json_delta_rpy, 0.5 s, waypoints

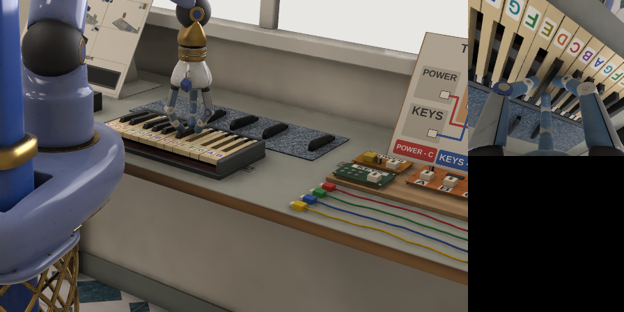R 381 -140 59, 0 -1 -100, 26 97 -1, 26, tips 0 -21 147, 18 10 147, -18 10 147. Base. Camera -1140 -750 611, 89 29 -35, 33 -94 5

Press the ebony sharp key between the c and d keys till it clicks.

{"arm": {"position": {"x": 1.3, "y": 4.1, "z": 0.1}, "rotation": {"roll": 0.0, "pitch": 0.0, "yaw": 0.3}, "thumb": {"thumb_x": 0.0, "thumb_y": -0.2, "thumb_z": 0.3}, "index": {"index_x": -0.7, "index_y": -0.2, "index_z": -0.1}, "middle": {"middle_x": 0.2, "middle_y": -0.3, "middle_z": 0.0}}}
